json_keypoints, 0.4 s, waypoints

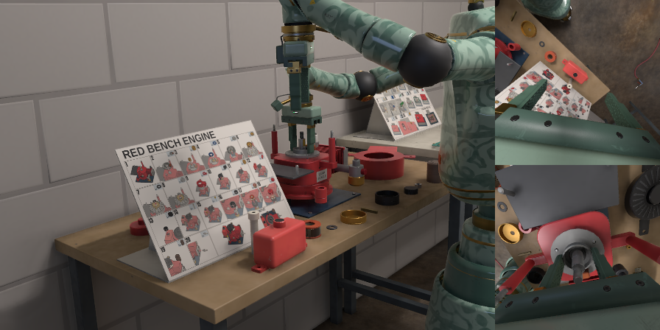R 531 -16 920, 0 0 -100, 86 -51 0, 52. L 471 403 1112, 0 0 -100, 0 100 0, 110. Base. Camera 304 1546 1263, 24 -94 -24, -97 -23 -5
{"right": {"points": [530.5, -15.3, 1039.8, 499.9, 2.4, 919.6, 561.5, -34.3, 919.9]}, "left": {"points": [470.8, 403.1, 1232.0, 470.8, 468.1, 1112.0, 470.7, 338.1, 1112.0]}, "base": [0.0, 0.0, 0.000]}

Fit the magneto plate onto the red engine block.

{"right": {"points": [530.6, -15.4, 1037.1, 504.3, -0.2, 917.0, 556.8, -32.2, 917.3]}, "left": {"points": [470.6, 402.8, 1232.2, 470.6, 467.9, 1112.2, 470.5, 337.9, 1112.1]}, "base": [0.0, -0.1, 0.000]}
